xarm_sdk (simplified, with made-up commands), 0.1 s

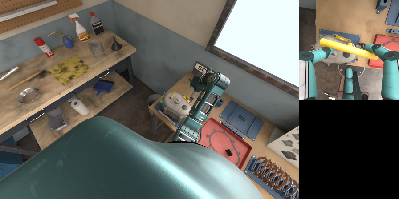R 574 157 275, 20 3 -98, -33 -94 -9, 78, tips 0 -46 152, 43 25 152, -40 23 152. Base. Camera 77 49 889, 36 37 -86, 72 -69 0
arm.set_servo_cartesian([574.2, 157.1, 275.3, -174.5, -10.4, -20.6])
arm.set_gripper_position(448)
arm.move_thumb(0.0, -45.8, 152.0)
arm.move_index(42.5, 24.6, 152.3)
arm.move_middle(-40.5, 23.4, 152.0)
base.move(0.0, 0.0, 0.0)

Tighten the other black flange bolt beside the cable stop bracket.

arm.set_servo_cartesian([574.1, 163.5, 276.2, -174.5, -10.4, -36.1])
arm.set_gripper_position(446)
arm.move_thumb(0.0, -47.4, 152.2)
arm.move_index(40.4, 23.8, 152.1)
arm.move_middle(-40.9, 23.3, 152.0)
